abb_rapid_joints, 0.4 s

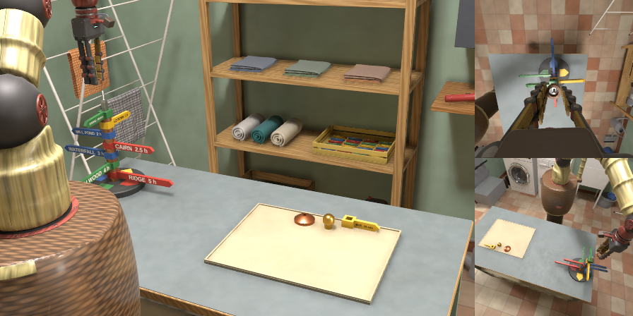R joints -13 48 13 47 0 72 -62, 803 186 1189, 0 0 -100, 97 -26 0, 32. Torso joints 402. Base. Camera -784 -541 1619, 90 17 -39, 17 -99 -4
MoveAbsJ [-13.4,47.7,12.6,47.4,0.1,72.2,-61.7], vmax, fine, tool0;
g_MoveTo 31.8;
Set_torso [402.4];
Set_base [0.0,0.0,0.0];

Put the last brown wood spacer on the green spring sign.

MoveAbsJ [-12.3,46.8,14.9,50.0,0.1,68.2,-62.8], vmax, fine, tool0;
g_MoveTo 29.9;
Set_base [-0.1,0.0,0.0];
